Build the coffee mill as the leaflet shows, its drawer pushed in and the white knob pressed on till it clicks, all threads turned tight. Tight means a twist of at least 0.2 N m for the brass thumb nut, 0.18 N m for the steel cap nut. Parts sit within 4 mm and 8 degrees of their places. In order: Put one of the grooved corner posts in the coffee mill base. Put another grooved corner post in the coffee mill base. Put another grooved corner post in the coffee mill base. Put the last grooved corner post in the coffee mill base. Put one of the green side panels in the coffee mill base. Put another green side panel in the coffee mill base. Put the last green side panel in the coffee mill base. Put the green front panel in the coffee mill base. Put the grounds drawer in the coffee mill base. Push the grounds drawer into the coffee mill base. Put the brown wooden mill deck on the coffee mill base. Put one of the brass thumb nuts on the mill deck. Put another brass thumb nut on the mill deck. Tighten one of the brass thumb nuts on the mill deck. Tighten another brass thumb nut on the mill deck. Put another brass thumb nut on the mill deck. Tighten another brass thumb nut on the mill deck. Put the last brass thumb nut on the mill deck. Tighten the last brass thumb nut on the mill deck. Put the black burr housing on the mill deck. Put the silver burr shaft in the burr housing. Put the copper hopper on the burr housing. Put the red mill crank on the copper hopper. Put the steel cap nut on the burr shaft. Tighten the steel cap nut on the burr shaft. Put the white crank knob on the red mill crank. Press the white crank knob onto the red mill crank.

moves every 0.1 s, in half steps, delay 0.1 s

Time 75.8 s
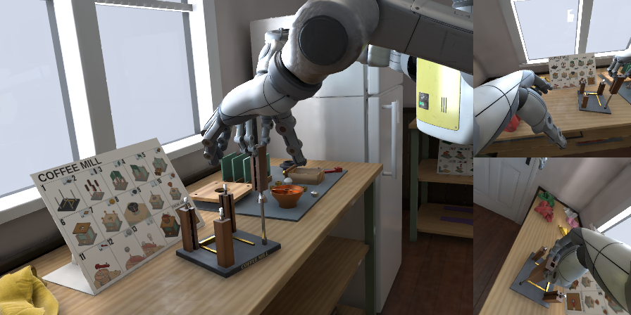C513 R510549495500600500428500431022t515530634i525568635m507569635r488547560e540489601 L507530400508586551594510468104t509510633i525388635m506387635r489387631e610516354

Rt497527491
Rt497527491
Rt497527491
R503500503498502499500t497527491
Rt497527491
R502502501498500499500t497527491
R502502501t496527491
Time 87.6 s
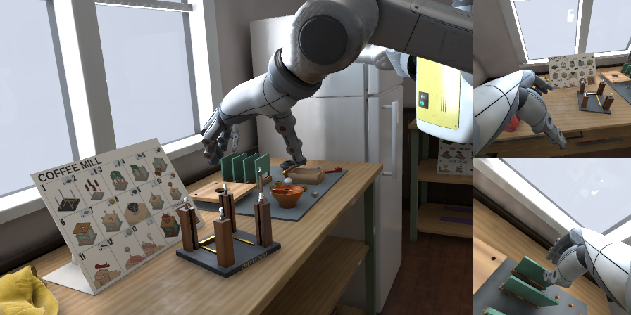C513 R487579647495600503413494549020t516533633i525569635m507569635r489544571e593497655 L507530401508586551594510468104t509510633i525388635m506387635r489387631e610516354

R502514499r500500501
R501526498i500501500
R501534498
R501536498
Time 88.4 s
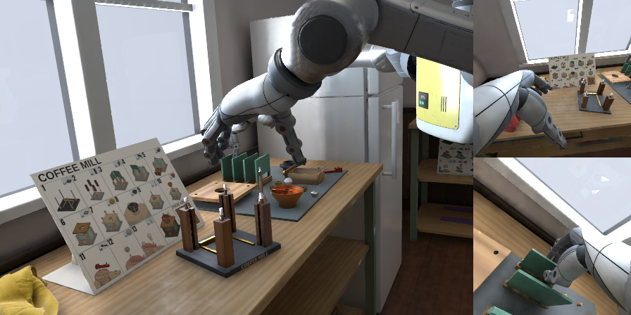C513 R487589647495600503413494549023t515531634i525571635m507570635r489543572e591503654 L507530401508586551594510468104t509510633i525388635m506387635r489387631e610516354

hold
hold
Rt501504500i500497500m500497500
Rt501505500i500496500m500496500
Ri500496500m500496500
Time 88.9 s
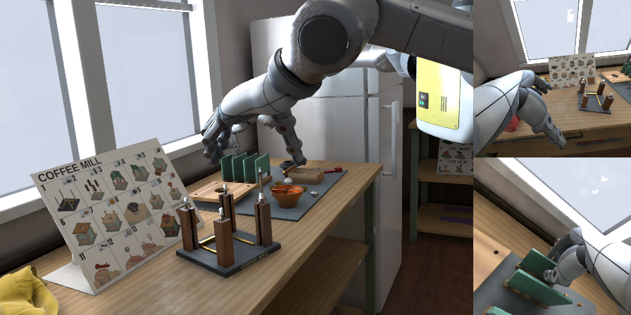C513 R487589647495600503413494549020t516533634i525569635m507569635r489543572e591503654 L507530401508586551594510468104t509510633i525388635m506387635r489387631e610516354

Rt501504500i500496500m500496500
Rt501503500i500496500m500496500
Rt501503500i500495500m500496500
Rt501503500i500495500m500496500
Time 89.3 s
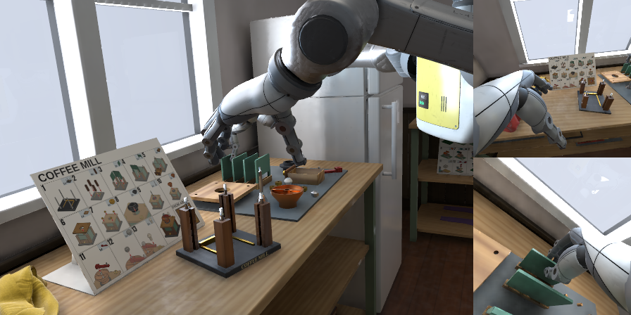C513 R487589647495600503413494549009t516538634i525564635m507563635r489543572e591503654 L507530401508586551594510468104t509510633i525388635m506387635r489387631e610516354

Rt501503500i500495500m500496500
Rt501503500i500495500m500495500
Rt500499500m500495500
Rt501506498i499497499m500498499r500500499
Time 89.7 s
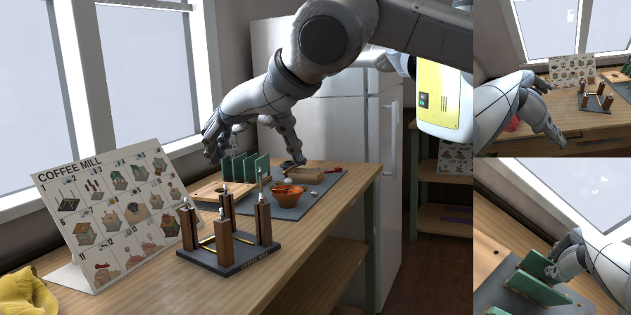C513 R487589647495600503413494549003t517539635i526559636m507559636r489543572e591503654 L507530401508586551594510468104t509510633i525388635m506387635r489387631e610516354

Rt502518493i498493496m499494496r500500497
Rt503528488i497489495m499491494r500500497
Rt503528488i497488494m499489493r500500497
R502482499t503526489r500500497
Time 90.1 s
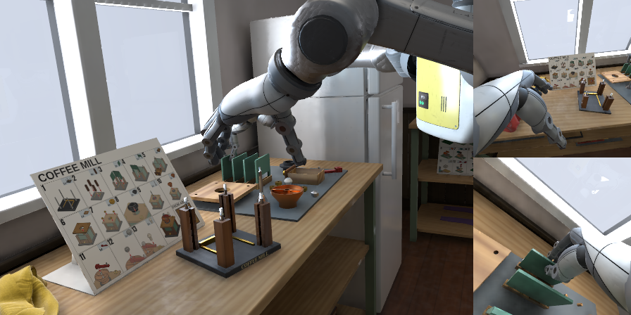C513 R487589647495600503413494549001t517542633i525558635m507559635r489543569e591503654 L507530401508586551594510468104t509510633i525388635m506387635r489387631e610516354

R502456499t502525489m499488494r500500497
R501426489t502525489i498487495r500500497e509458502
R501404475t502525489r500501497e501450498
R498398455500502500500t502525489r500501497
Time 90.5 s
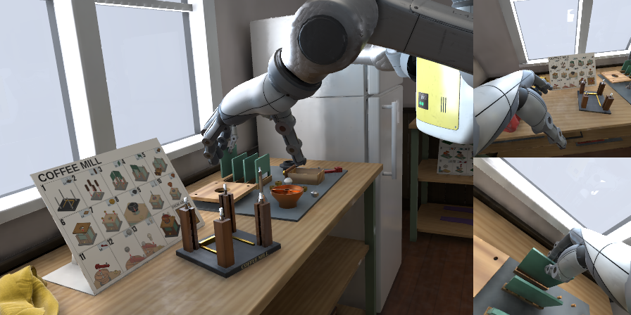C513 R487578645495600503413494549000t517542633i525559635m507558635r489544565e592498654 L507530401508586551594510468104t509510633i525388635m506387635r489387631e610516354

R497404436500504500500t502525489i498486494r500501497
R495420419499506498500t502525489
R494434408499506498500t502525489r500501498
R493456398499506498500t502525489
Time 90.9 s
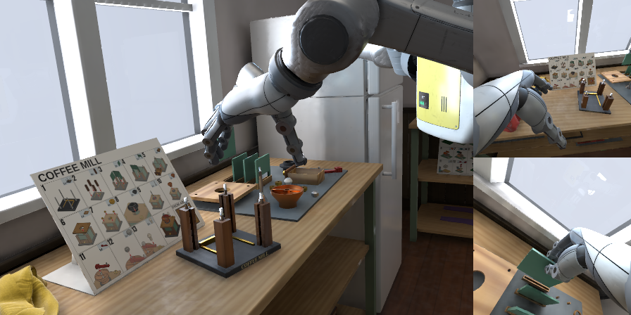C513 R486559631495600503415494552000t517542634i526558635m507559635r489545562e592490653 L507530401508586551594510468104t509510633i525388635m506387635r489387631e610516354

R491474391500506500500t502525489i496487495r500502499e438504469
R492486386500506500500t502525489e430510463
R491488384500506500500t502525489i497487494e426512458
R492490386499508498500t502525489e422512451
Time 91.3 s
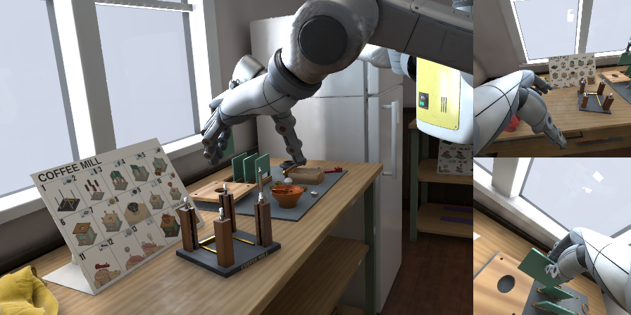C513 R484554607495600503417494556000t517542634i525559636m507558635r489547560e580491648 L507530401508586551594510468104t509510633i525388635m506387635r489387631e610516354

R492490386499508498500t502525489e420512443
R494490386500506500500t502525489e423508438
R494488386500506500500t502525489
R492486386500506500500t501525489
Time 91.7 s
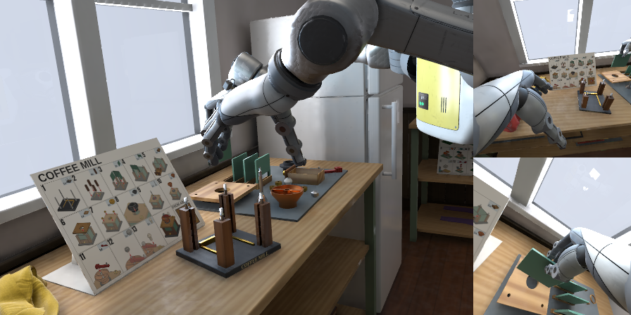C513 R482552582495600503420494560000t517542634i526558635m507558635r489547560e564493636 L507530400508586551594510468104t509510633i525388635m506387635r489387631e610516354

R493488388500506500500t501525489
R493490388500506500500t501525489e433506413
R492490386500506500500t501525489e434504402
R493488388500508500500t501525489e442502402
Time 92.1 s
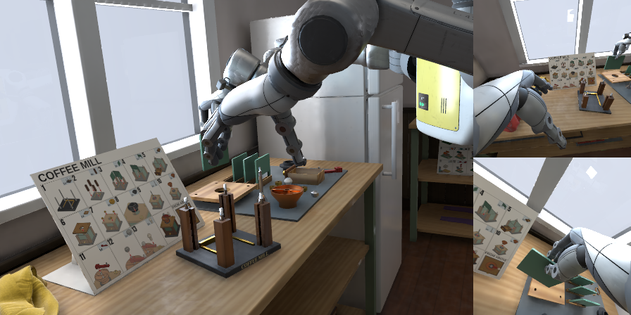C513 R479550558495600504423494564000t517542634i526558635m507558635r489547560e549494619 L507530400508586551594510468104t509510633i525388635m506387635r489387631e610517354

R494488388500508500500t501525489e447504394
R495490389500506500500t501525489e457484394
R493486390498506501500t501525489e463464386
R493488390498506501500t501525489e473456383
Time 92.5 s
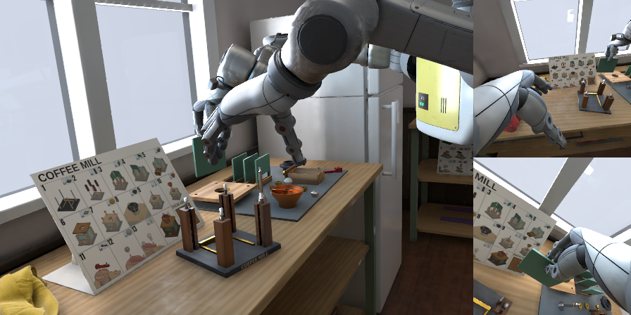C513 R477548533496600504427494568000t517542634i526558635m507558635r489547560e538493597 L507530400508586551594510468104t509510633i525388635m506387635r489387631e610516354

R493486388499506502500t501525489e477470378
R495506404501506502500t501525489e483504393
R498532430t501525489e488528418
R500546461498502501500t501525489e493536452
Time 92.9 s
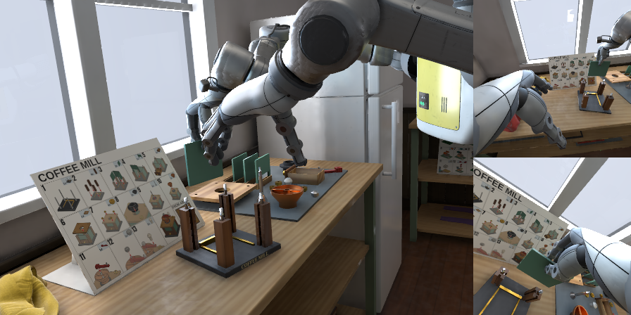C513 R476548510496600505430494571000t517542634i526558635m507558635r489547560e533488573 L507530400508586551594510468104t509510633i525388635m506387635r489387631e610516354

R501544489t501525489e496530476
R501530504t501525489
Rt501525489
R504500501t501525489
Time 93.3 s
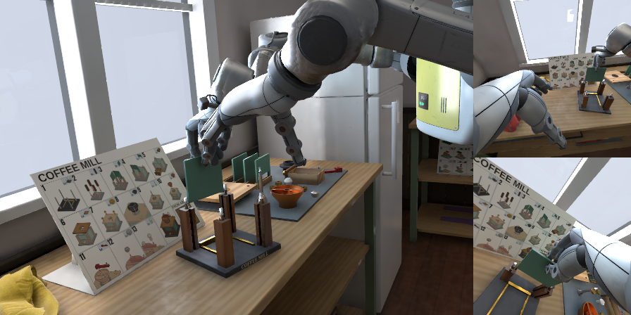C513 R475557507496600504431495572000t517542634i526558635m507558635r489547560e532493568 L507530401508586551594510468104t509510633i525388635m506387635r489387631e610516354

Rt501525489
Rt501525489
Rt501525489
Rt501525489
R502496506t501525489
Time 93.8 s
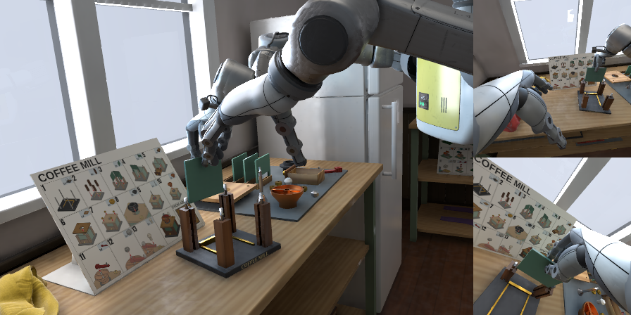C513 R475557507496600504430495572000t517542634i526558635m507558635r489547560e532493568 L507530400508586551594510468104t509510633i525388635m506387635r489387631e610516354

R502496506t501525489
Rt501525489
Rt501525489
Rt501525489
Rt501525489
R502500501502500501500t501525489
R502502501t501525489
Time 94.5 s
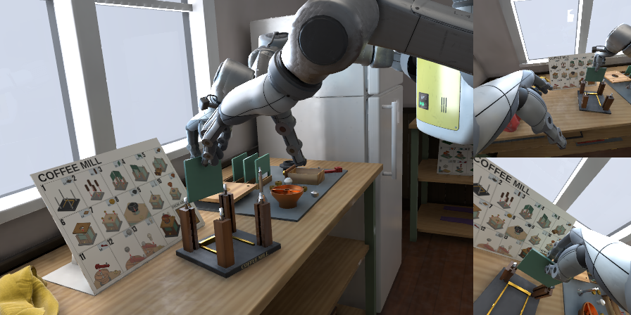C513 R475557508496600504431494572000t517542634i526558635m507558635r489547560e532493568 L507530400508586551594510468104t509510633i525388635m506387635r489387631e610516354

R504504501t501525489
R504506501t500525489
R502504501t500525489
Rt500525489
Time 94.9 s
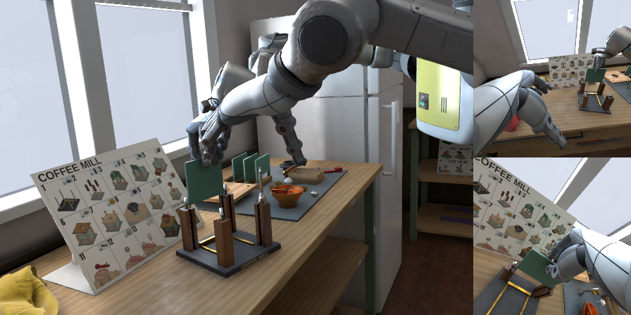C513 R475558507496600505431493572000t517542634i526558635m507558635r489547560e532494567 L507530400508586551594510468104t509510633i525388635m506387635r489387631e610516354

Rt500525489
Rt500525489
Rt500525489
Rt500525489
R503500503500498500500t500525489m499488493
R502500501t500525489
R502502501t500525489
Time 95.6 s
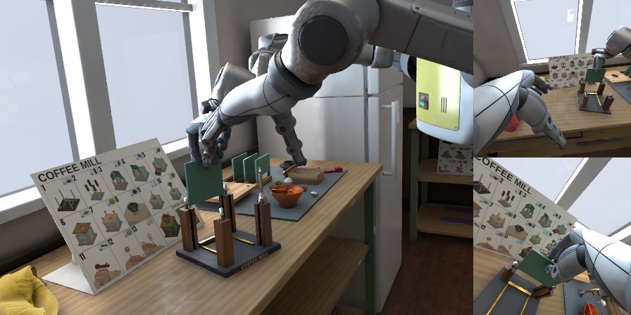C513 R475559507496600505430493571000t517542634i526558635m507558635r489547560e532494568 L507530400508586551594510468104t509510633i525388635m506387635r489387631e610516354

R502504501t500525489
R503506503t500525489
R503508503t500525489
R503508503t500525489
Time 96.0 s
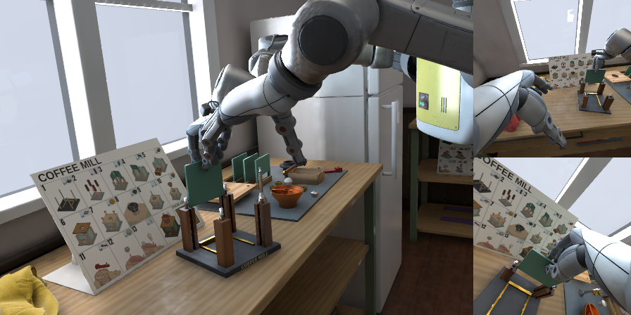C513 R475560507496600505430493571000t517542634i526558635m507558635r489547560e532495567 L507530400508586551594510468104t509510633i525388635m506387635r489387631e610516354

R502506501t500525489
R502504501t500525489
Rt500525489
Rt500525489
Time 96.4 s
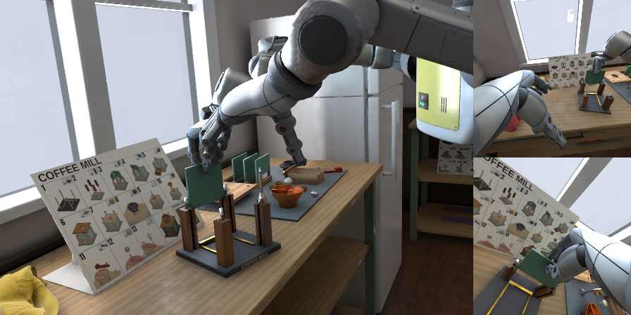C513 R475562507496600505430493571000t517542634i526558635m507558635r489547560e532496567 L507530400508586551594510468104t509510633i525388635m506387635r489387631e610516354

Rt500525489
Rt500525489
R503504503t500525489
R503512503t500525489
R502526501t500525489
R502536501t500525489
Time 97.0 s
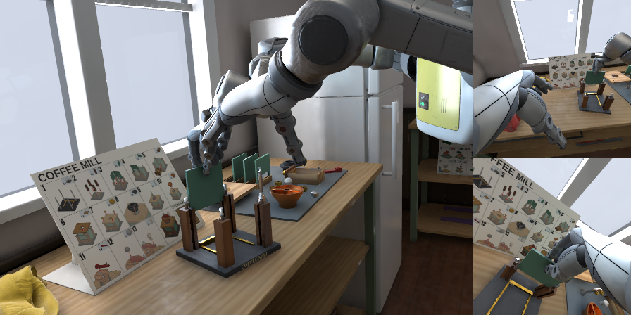C513 R475564507496600505430493571000t517542634i526558635m507558635r489547560e532497567 L507530400508586551594510468104t509510633i525388635m506387635r489387631e610516354

R502548501t500525489
R503560503t500525489e501534489
R503566503t500525489
R502568501t500525489
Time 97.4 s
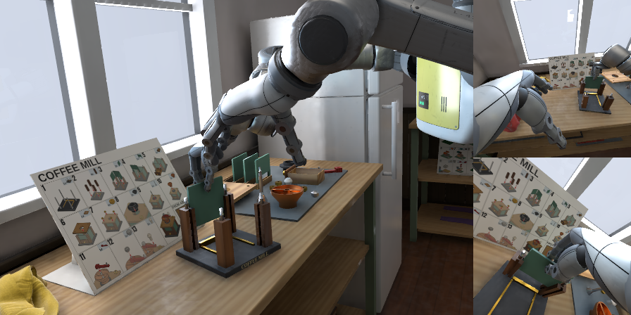C513 R475575507496600505430493571000t517542634i526558635m507558635r489547560e532503566 L507530400508586551594510468104t509510633i525388635m506387635r489387631e610516354

R502554501t499525489
R502532501t499525489
R501516504t499525489
R503510503t499525489
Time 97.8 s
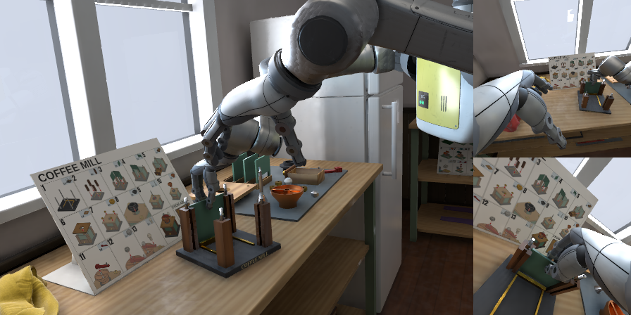C513 R475586507496600505430493571000t517542634i526558635m507558635r489547560e532511564 L507530400508586551594510468104t509510633i525388635m506387635r489387631e610516354

R503506503t499525489
Rt499525489
R502500501t499525489
Rt499525489
Rt499523490m499489494
Rt499511496i498494498m500495498
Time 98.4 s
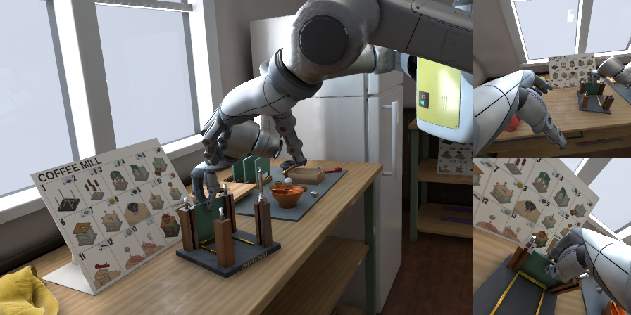C513 R475587507496600505430493571000t517542634i526558635m506558635r489547560e533512564 L507530400508586551594510468104t509510633i525388635m506387635r489387631e610516354

Rt500499500i500501500m501500500
Rm500501500
hold
Rt500500499i500501500m499501500
Rt500499500i500502500m500502500
Rt499495500i500506500m500506500r500499501
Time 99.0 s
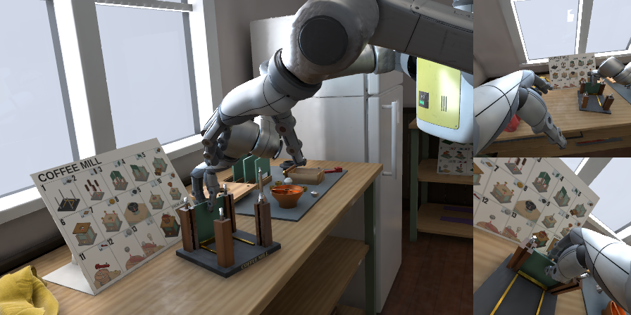C513 R475587507496600505430493571004t517540634i526560635m506560635r489547560e533512564 L507530400508586551594510468104t509510633i525388635m506387635r489387631e610516354

Rt499491500i500509500m500509500r500498505
Rt499493500i500508500m500508500r500497507
Rr500498507
Rr500499506
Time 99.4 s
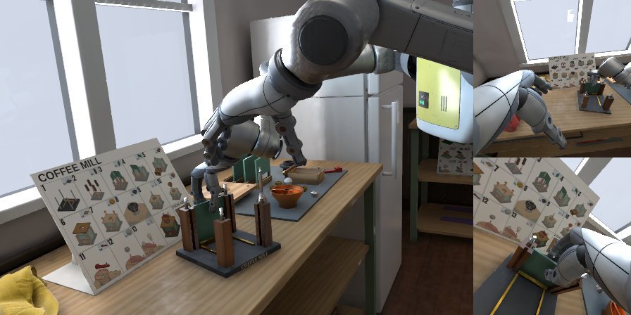C513 R475587507496600505430493571020t516532634i526569635m506569635r489545565e533512564 L507530400508586551594510468104t509510633i525388635m506387635r489387631e610516354

hold
hold
Rr500500501
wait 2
R502480501
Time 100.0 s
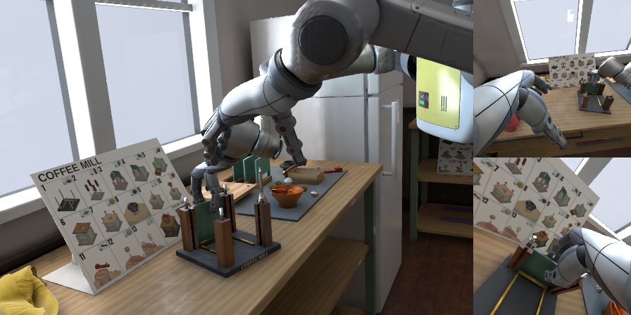C513 R475587507496600505430493571023t515531634i526570635m506570635r489543571e533512564 L507530400508586551594510468104t509510633i525388635m506387635r489387631e610516354

R503454503e496470499
R505434519500498500500
R508422545
R514434573500496500500
